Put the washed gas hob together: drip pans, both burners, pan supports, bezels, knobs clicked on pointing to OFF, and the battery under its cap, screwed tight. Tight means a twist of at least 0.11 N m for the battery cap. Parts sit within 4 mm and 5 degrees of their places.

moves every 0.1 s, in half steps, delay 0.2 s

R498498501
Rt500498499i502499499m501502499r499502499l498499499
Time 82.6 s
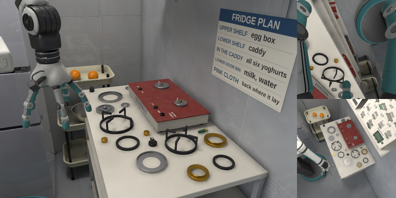C525 R434578408500600500445500583158t500410647i585472647m553573647r447573647l415472647e375443449

Rt500490495i510497495m506508495r494508495l490497495
Rt500481488i519494489m512516489r488516489l481494489
Rt500477483i523493484m515520484r485520484l477493484
Rt500482485i519494486m512516486r488516486l481494486
hold
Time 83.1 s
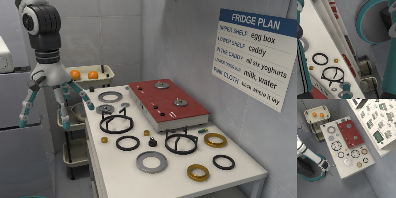C525 R434578408500600500445500583158t500393636i601467638m563586638r437586638l399467638e375443449

hold
hold
hold
B504502496
B513506485
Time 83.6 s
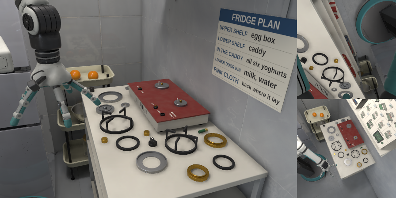C525 R434578408500600500445500583158t500383627i612464629m569595629r431595629l388464629e375443449

B525511471
B536515460
B543518453
B545519451
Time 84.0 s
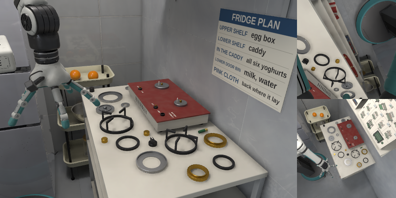C525 R435578408500600500450500587158t500383627i612464629m569595629r431595629l388464629e380443455

B541517454
B534514461
B524510472
B512505486
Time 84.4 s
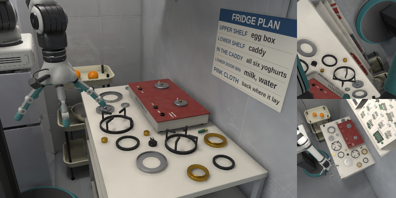C525 R438578411500600500463500593158t500383627i612464629m569595629r431595629l388464629e390443464

hold
hold
hold
hold
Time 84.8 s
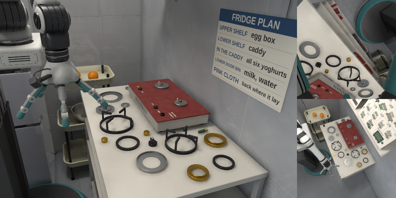C525 R439578411500600500467500594158t500383627i612464629m569595629r431595629l388464629e391443465

hold
hold
hold
hold
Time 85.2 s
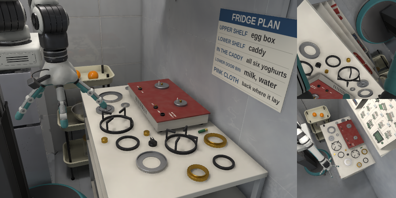C525 R439578411500600500467500594158t500383627i612464629m569595629r431595629l388464629e392443465

hold
hold
Re496504505
Re494510509
R498496501e490512511
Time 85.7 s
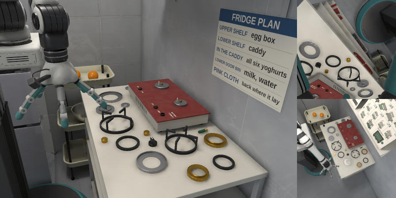C525 R439578411500600500467500594158t500383627i612464629m569595629r431595629l388464629e391443465

Re489514512
Re489518512
Re488522515
Re486524516
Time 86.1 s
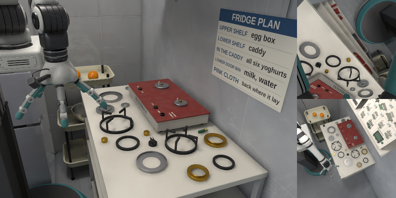C525 R439578411500600500467500594158t500383627i612464629m569595629r431595629l388464629e389447468

Re485526517
Re485528517
Re485530517
Re485532517
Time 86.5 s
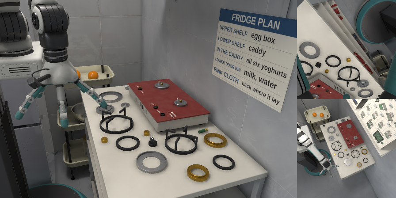C525 R439578411500600500467500594158t500383627i612464629m569595629r431595629l388464629e386452472

Re485532517
Re486532516
Re486532516
Re488534515
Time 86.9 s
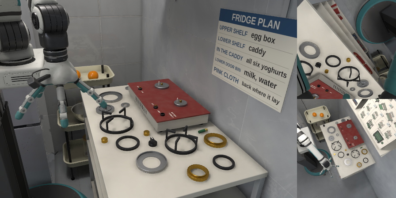C525 R439578411500600500467500594158t500383627i612464629m569595629r431595629l388464629e383459475

Re488534515
Re488534515
Re490536514
Re489536512
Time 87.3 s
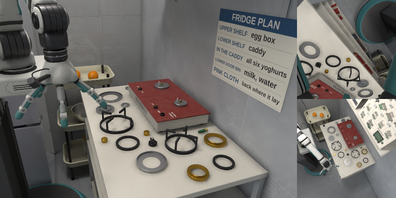C525 R439578411500600500467500594158t500383627i612464629m569595629r431595629l388464629e380467479

Re490536511
Re492530510
Re494524506
R501502502e496518505
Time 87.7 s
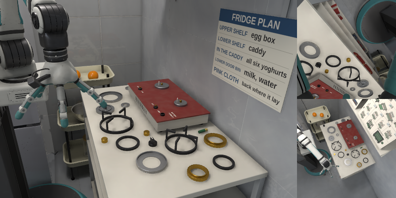C525 R439577411500600500467500594158t500383627i612464629m569595629r431595629l388464629e377475481

Re498514504
hold
hold
hold
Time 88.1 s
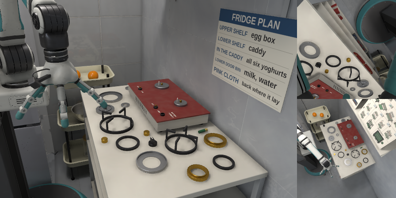C525 R439578411500600500467500594158t500383627i612464629m569595629r431595629l388464629e377478482

hold
hold
R510508505500504500500t500502502i498500501m499499501r501499501l502500501
R524520511500508500500t500506504i494502503m497496503r503496503l506502503
R546534521500514500500t500509507i491503505m494492505r506492505l509503505
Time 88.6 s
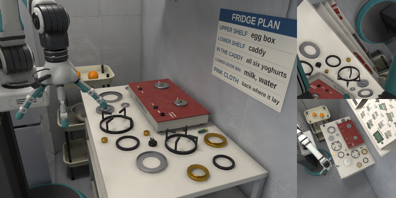C525 R439578411500600500467500595158t500383627i612464629m569595629r431595629l388464629e377478482

R565548528500520500500t500511509i490504507m493491507r507491507l510504507
R572556533500524500500t500510509i490503507m493491508r507491508l510503507
R576558535499524498500t500510508i489503508m493491508r507491508l511503508
R576558535499524498500t500510507i489503508m493490508r507490508l511503508
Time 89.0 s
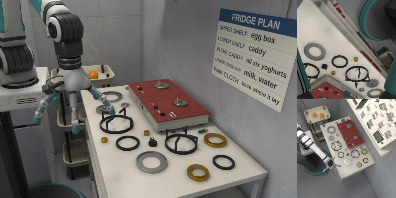C525 R451587416499600500479500598158t500393635i603467635m563587635r437587635l397467635e385480477

R576558535500524500500t500511506i489504507m493490507r507490507l511504507
R575556533502524499500t500510506i489504506m493490506r507490506l511504506
R575556533501524497500t500509503i489504503m493491503r507491503l511504503
R573558534499524498500t500506502i489504502m494492502r506492502l511504502
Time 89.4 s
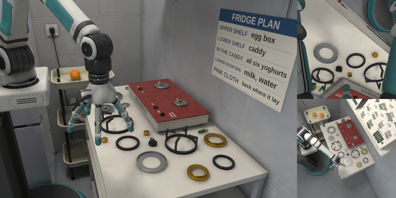C525 R468600423499600500498500600158t500406644i590471644m555576644r445576644l410471644e399486473

R574558536499524498500t500506500i494502500l506502500
R573558534501524497500t500504500i497501500m498497500r502497500l503501500
R571560534501524497500t500501500i499500500r501499500l501500500
R567564531499522498500t500509504i478507503m487481503r513481503l522507503
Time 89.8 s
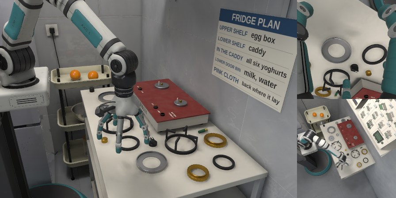C525 R485613431499600500517500598152t500415647i578475647m549567647r451567647l422475647e413495470

R562570527499520498500t500499500i499500500m500499500r500499500l501500500
R553576524501518497500t500502500i500499500m500501500r500500499l500499500
R541574519502514499500t500498498i510497498m506509498r494509498l490497498
R522558512
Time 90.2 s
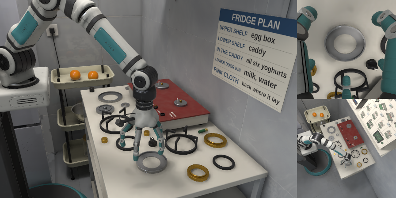C525 R501629437499600500534500594135t500419649i569477648m543559648r457559649l431477648e427507469

R508538505499502498500t500500499
R499516503
R498502501
hold
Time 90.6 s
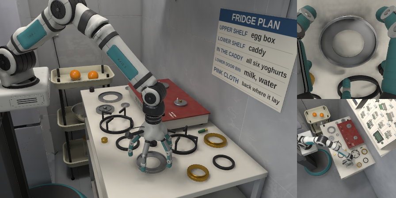C525 R505641439499600500538500592147t500418647i577475647m548566647r452566647l423475647e432514469

hold
hold
hold
R496496500
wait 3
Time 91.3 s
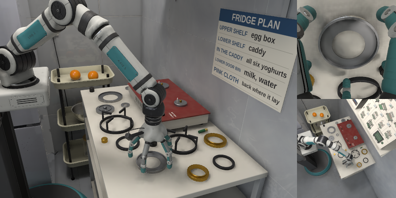C525 R505641439500600500538500592147t500418647i577475647m548566647r452566647l423475647e432513469

R497500502t500503500i498501500m498498500r502498500l502501500
R498504504t500507501i493502502m496494502r504494502l507502502
R499506506t500520502i474508503m484478503r516478503l526508503
R499508506t500501500i499500500m500499500r500499500l501500500
R498508504t500508501i486504501m492488501r508488501l514504501
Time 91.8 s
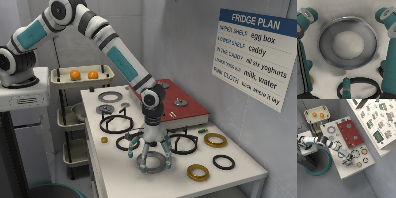C525 R505642440500600500538500592131t500426648i569478648m543559649r457559649l431478648e433514469

R498508501t500490498i513496497m508510497r492510497l487496497
R498510501i509497498l491497498
R498510501
R498510501
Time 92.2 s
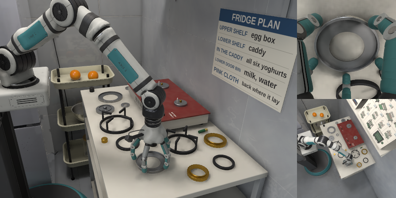C525 R505644440500600500538500592131t500425647i569477648m543559648r457559648l431477648e433515468

R498508501
R498508501r500501500
R498508501
R497508499
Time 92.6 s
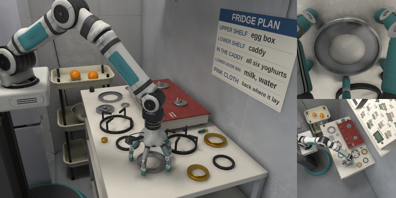C525 R505647440500600500538500592140t500422646i574476647m546563647r454563647l426476647e434516468

R497498499
Rl499500500
R498498501
hold
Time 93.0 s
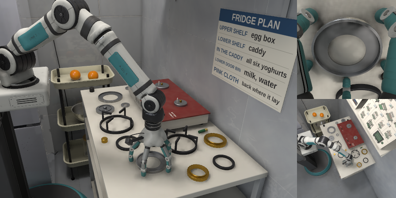C525 R505647440500600500538500592140t500422646i574476647m546563646r454564647l426476647e434517468

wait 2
R497496499
Rt500502500i499500500m498498500r501499500l501500500
Rt500505500i496501500m496496500r503496500l504501500
hold
R498498501t500504500i496502500m497496500r503496500l504501500
Ri496502500m497495500r503496500l504501500
Rt500502500i495502500m497495500r503496500l504502500
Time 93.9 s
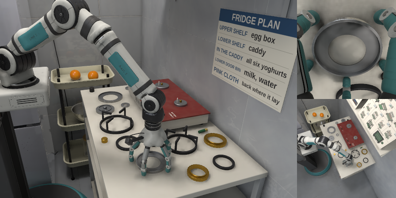C525 R505647440500600500538500592132t500426646i571477647m543560646r457560647l429477647e434516468

Rt500502500i495501500m497495500r503496500l504502500
Rt500503500i495501500m497495500r503496500l504502500
Rt500503500i495501500m497495500r503496500l505501500
Rt500504500i495502500m496496500r503496500l505501500
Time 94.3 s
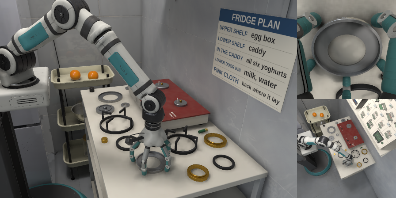C525 R505647440500600500538500592122t500429646i566479647m540554646r460556647l433478647e434516468

Rt500504500i500501500m499500500r503496500l500499500
Ri495502500m496495500r503495500l505502500
Rt500510501i485505500m491486500r509487500l515505500
R498496501t500516500i475508498m485478497r515479498l525509498
R497484502t500518500i474508498m484477497r516478498l527509498
R498464504
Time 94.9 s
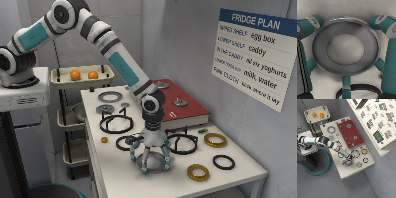C525 R505647440500600500538500592115t500432646i563479647m538551646r462552646l436479646e434516468

R500436507
R504416514m484479497
R508408528
R513410544
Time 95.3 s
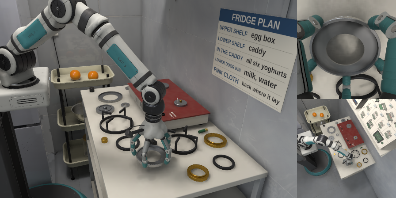C525 R506634442500600500538500592114t500432647i562479647m538551646r462552647l436479646e430509471

R520420558
R525432569
R529446581
R531460587
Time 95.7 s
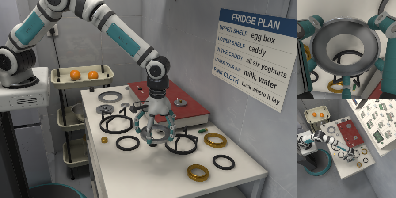C525 R511617454500600500538500592114t500432647i562479647m538551646r462552647l436479646e426502478

R533474590
R534484592
R533492595
R533496595
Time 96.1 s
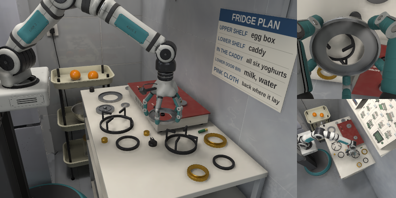C525 R519610474500600500538501592114t500432647i562479647m538551646r462552647l436479646e428503487

R532498593
R535498594
R535500594
R535500594
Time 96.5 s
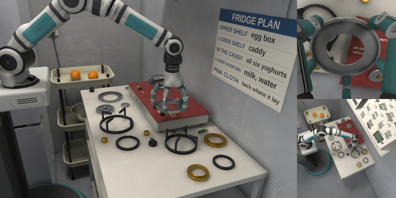C525 R527610495499600500538501592114t500432647i562479647m538551646r462552647l436479646e433508495

R532504593i475510497
R532508593
R534516592
R532524589
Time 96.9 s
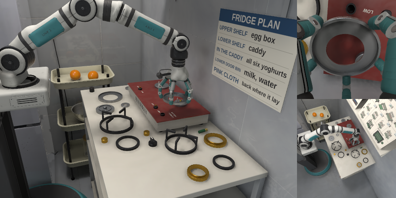C525 R536612516500600499538501592114t500432647i562479647m537551646r462552647l436479646e439517505

R527540577
R523550563
R513546536
R504534514
